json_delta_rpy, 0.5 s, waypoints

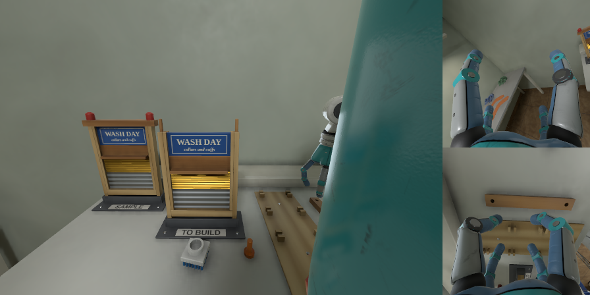R 111 -547 98, 1 -1 -100, 13 99 -1, 63, tips 0 -38 123, 39 0 123, 0 38 123, -38 0 123. L 387 357 533, 93 -36 -8, -35 -93 8, 126, tips 0 73 123, 73 0 123, 0 -73 123, -73 0 123. Base. Head -54 16. Camera 130 -76 322, 56 -78 -28, -81 -58 0

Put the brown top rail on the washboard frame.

{"right": {"position": {"x": -19.3, "y": 21.8, "z": -20.0}, "rotation": {"roll": 1.1, "pitch": 0.2, "yaw": -3.3}, "thumb": {"thumb_x": 0.0, "thumb_y": -0.1, "thumb_z": 0.0}, "index": {"index_x": -0.2, "index_y": 0.0, "index_z": -0.1}, "middle": {"middle_x": 0.0, "middle_y": 0.9, "middle_z": -0.2}, "ring": {"ring_x": -1.0, "ring_y": 0.0, "ring_z": -0.2}}, "left": {"position": {"x": 0.3, "y": 0.3, "z": -0.1}}, "head": {"pan": 0.1, "tilt": 0.0}}
